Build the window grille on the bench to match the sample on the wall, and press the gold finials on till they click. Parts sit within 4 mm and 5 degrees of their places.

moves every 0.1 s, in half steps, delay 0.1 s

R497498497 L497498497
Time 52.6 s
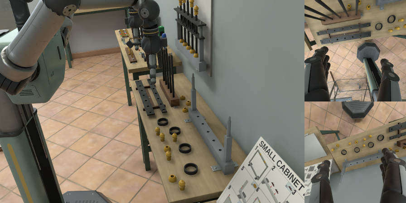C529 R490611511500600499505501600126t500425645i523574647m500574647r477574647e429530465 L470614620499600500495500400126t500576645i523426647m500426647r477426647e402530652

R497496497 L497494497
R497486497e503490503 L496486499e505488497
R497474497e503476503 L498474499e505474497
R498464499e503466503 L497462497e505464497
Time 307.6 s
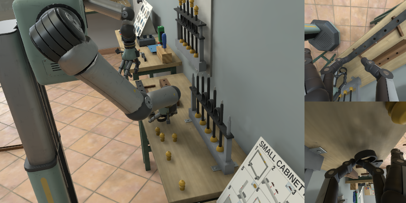C529 R501695570497582557400500494000t500493644i523590639m500508645r477586641e475619459 L459654615500600500556500583027t500524645i523398629m500478647r477398629e396552633

Rr500495503
R499498497
Ri500507495m500460469r500508495
Ri500512492r500516490
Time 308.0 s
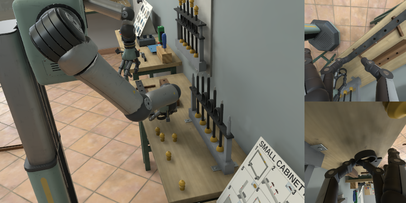C529 R500694570497582557400500494000t500493644i523585642m500508645r477581644e474619458 L459654615500600500556500583027t500524645i523398629m500478647r477398629e396552633

Ri500512491r500516489
Ri500512491r500514490
Ri500509492
hold
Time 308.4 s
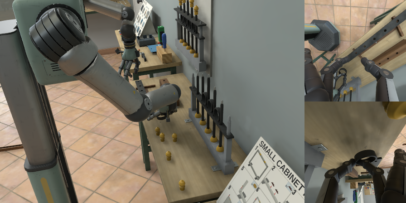C529 R500694570497582557400500494000t500493644i523599632m500508645r477597634e474619458 L459654615500600500556500583027t500524645i523398629m500478647r477398629e396552633

Rr500506494
Rr500505495
hold
hold
R509482490502500486500
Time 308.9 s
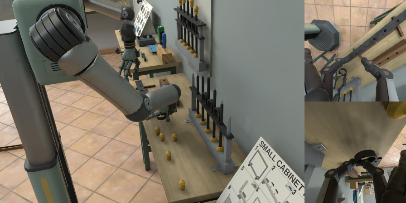C529 R500694570496582557400500494000t500493644i523603628m500508645r477600631e474619458 L459654615500600500556500583027t500524645i523398629m500478647r477398629e396552633

R518464483503498470500
R524452476505496458500
R529444473507496450500
R530442470508496448500
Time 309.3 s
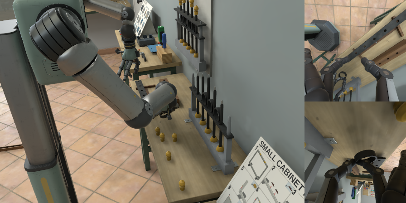C529 R505688567512580559402520493000t500493644i523603628m500508645r477600631e476622449 L459654615500600500556500583027t500524645i523398629m500478647r477398629e396552633

R530442472508496448500
R532444472506496445500
R534444471506496445500
R534444471506496445500
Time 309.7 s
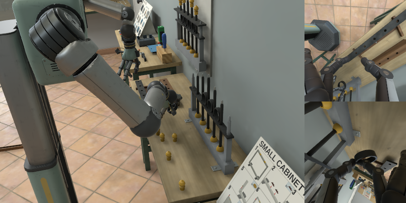C529 R512675562539566564418557491000t500494644i523603628m500508645r477600631e482619435 L459654615500600500556500583027t500524645i523398629m500478647r477398629e396552633

R534442471508498446500
R534444471508498448500
R535444469508498448500
R534442471508496446500
